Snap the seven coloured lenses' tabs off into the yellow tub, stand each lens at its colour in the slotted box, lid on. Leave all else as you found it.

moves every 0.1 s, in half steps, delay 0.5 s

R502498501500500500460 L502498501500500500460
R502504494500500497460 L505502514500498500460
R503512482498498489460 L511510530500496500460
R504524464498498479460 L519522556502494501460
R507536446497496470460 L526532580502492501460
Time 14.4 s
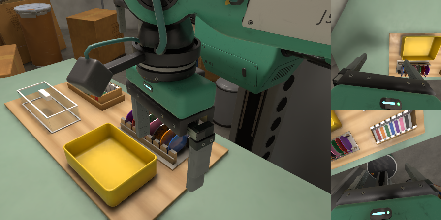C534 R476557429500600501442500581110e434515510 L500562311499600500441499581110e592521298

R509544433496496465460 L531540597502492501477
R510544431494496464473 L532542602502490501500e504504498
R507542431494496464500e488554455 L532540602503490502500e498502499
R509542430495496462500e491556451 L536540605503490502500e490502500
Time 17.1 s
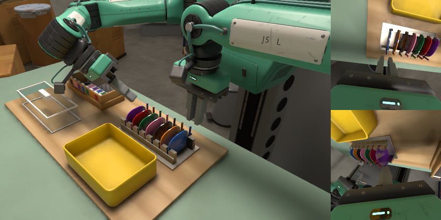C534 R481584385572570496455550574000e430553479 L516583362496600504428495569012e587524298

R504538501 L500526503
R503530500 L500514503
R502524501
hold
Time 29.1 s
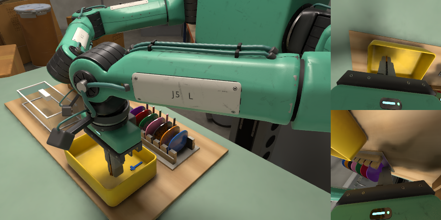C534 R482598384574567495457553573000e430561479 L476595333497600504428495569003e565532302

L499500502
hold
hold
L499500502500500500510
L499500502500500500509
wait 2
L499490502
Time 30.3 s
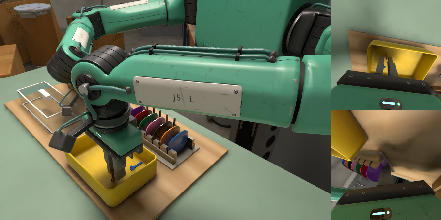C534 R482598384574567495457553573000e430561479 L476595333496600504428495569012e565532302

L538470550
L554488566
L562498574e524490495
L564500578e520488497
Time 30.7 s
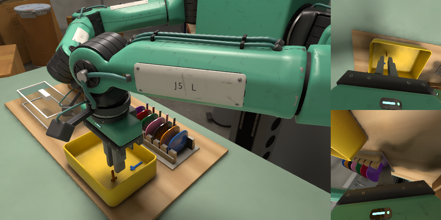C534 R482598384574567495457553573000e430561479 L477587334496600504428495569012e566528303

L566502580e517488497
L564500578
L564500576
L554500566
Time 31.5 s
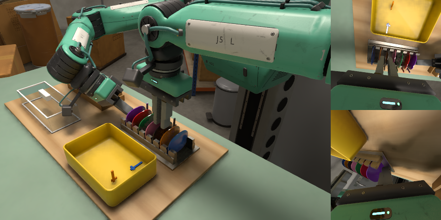C534 R482598384574567495457553573000e430561479 L501583363496600503428495569012e574523301

hold
hold
hold
L495518504
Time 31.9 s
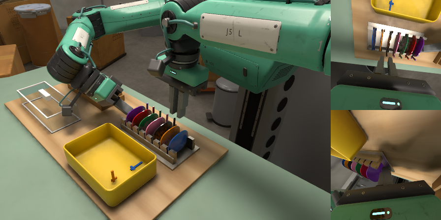C534 R482598384574567495457553573000e430561479 L507583369496600503428495569012e573522302

L494536505
L495546504e488518499
L498544503e490516500
L498528503
hold
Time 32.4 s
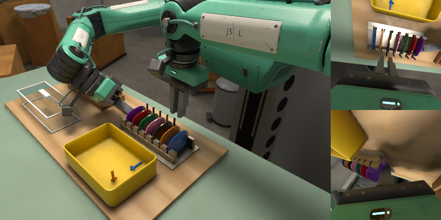C534 R482598384574567495457553573000e430561479 L507585369496600504428495569012e573523302

hold
L499498502500500500488
hold
hold
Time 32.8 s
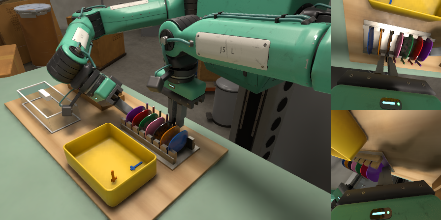C534 R482598384574567495457553573000e430561479 L507593370497600504428495569012e571526301

hold
L499500502
L503500500
L510500497
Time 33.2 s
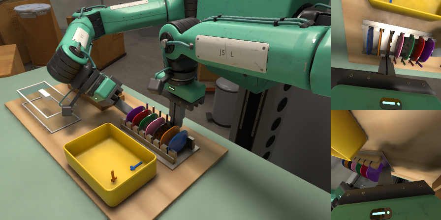C534 R482598384574567495457553573000e430561479 L507593370496600504428495569003e571526301

L515500493
L518500488
L524500483
L527500480496498495500
hold
L498500499
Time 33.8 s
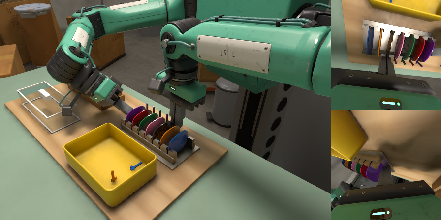C534 R482598384574567495457553573000e430561479 L507593370495600504428493569003e573526301

hold
hold
L499480502
L496460502
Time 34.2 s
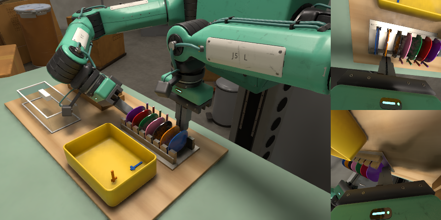C534 R482598384574568495457553573000e430561479 L511593367496600504427494569003e577527299

L486450495
L470452483
L444468465e487484508
L423488452
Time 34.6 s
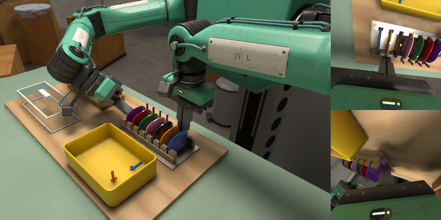C534 R482598384574567495457553573000e430561479 L511593367496600504427495569003e577526300

L409498445
L406502442
L409504442
L414510445e455508514
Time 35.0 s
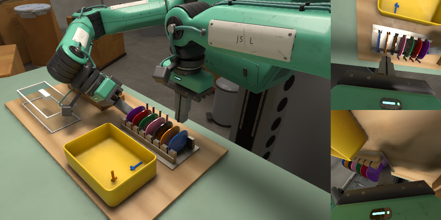C534 R482598384574567495457553573000e430561479 L507583364496600504427495569003e577522301

L433532459
L456552476
L478558489
L492550497
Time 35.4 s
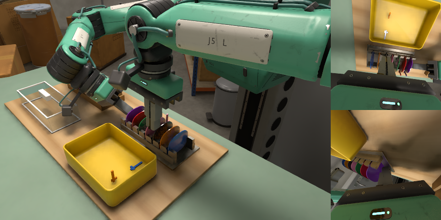C534 R482598384574567495457553573000e430561479 L489582352497600504427495569003e568525303

L499528502
hold
L498500503
hold
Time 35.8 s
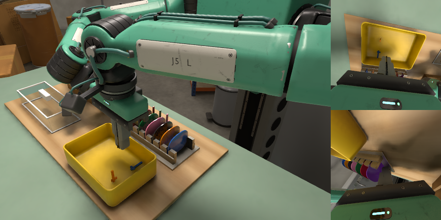C534 R482598384574567495457553573000e430561479 L477590344497600504427495569003e562529304

hold
hold
L499500502500500500510
L499500502500500500509
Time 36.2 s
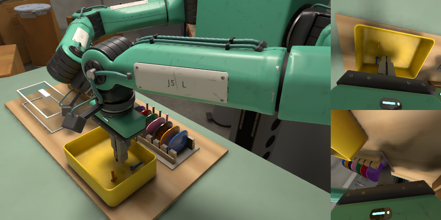C534 R482598384574567495457553573000e430561479 L477595344496600504427495569003e562531304

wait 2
L499490502
L499472502
L501456506
L508444513e504468505
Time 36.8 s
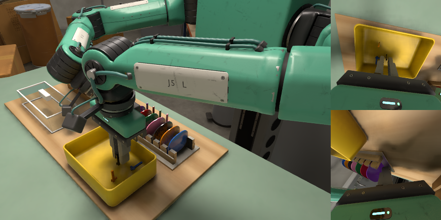C534 R482598384574567495457553573000e430561479 L477595344496600504427495569012e562531304

L524452532
L543470553
L559492572
L566500580e514488498
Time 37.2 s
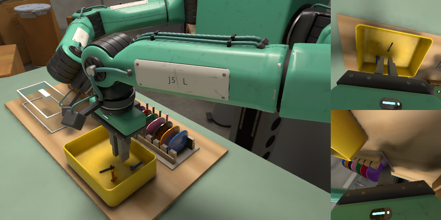C534 R482598384574567495457553573000e430561479 L477591344496600504427494569012e563529304

L566502580e510486500
L566502580e503486502
L557500568
L543502553
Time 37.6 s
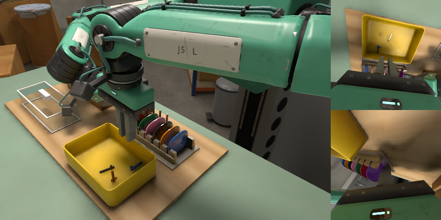C534 R482598384574567495457553573000e430561479 L484583352496600503428494569012e566524304

L524502532
L508500516
hold
hold
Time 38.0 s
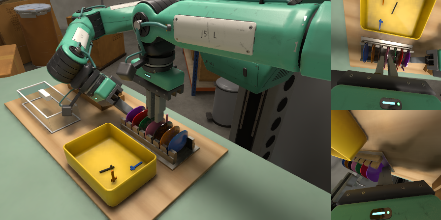C534 R482598384574567495457553573000e430561479 L498583368496600503427495569012e567521304

hold
hold
L497510500
L497522500
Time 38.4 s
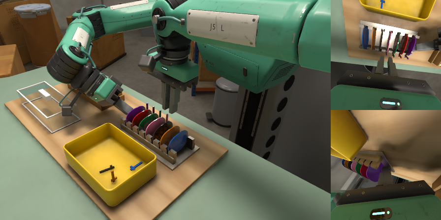C534 R482598384574567495457553573000e430561479 L503583374496600503427495569012e567520304

L498532503
L498538503
L498534503
L498528503
L498516503
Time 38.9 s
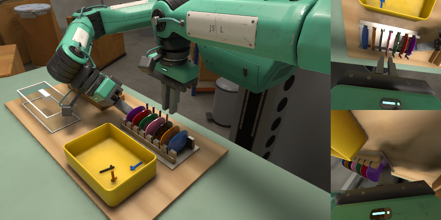C534 R482598384574567495457553573000e430561479 L502585374496600504427495569012e566522304

hold
hold
L497498500498500499488
hold
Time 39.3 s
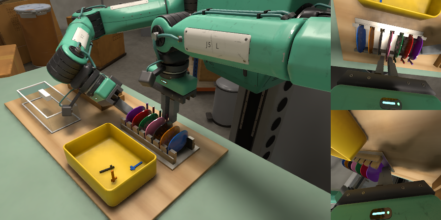C534 R482598384574567495457553573000e430561479 L502592374496600504427495569012e565525304

L499500502
hold
hold
L503500500
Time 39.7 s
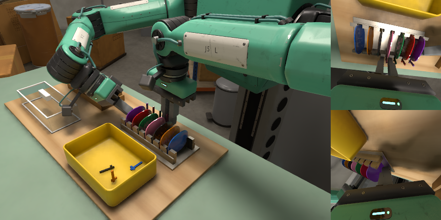C534 R482598384574567495457553573000e430561479 L502593374496600503427495569003e564526304

L510500497
L515500493
L519500487500498497500e523494492
L524500483
L527500480
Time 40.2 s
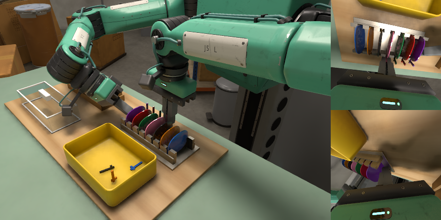C534 R482598384574567495457553573000e430561479 L502593374496600503427495569003e565526304

hold
hold
hold
hold
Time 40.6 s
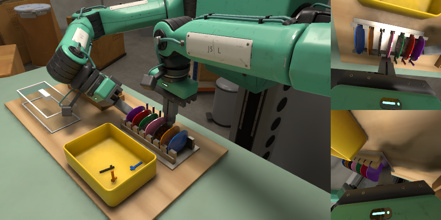C534 R482598384574567494457553573000e430561479 L504593373496600504427494568003e569525302

L499482502
L497464500
L487450493
L477450484
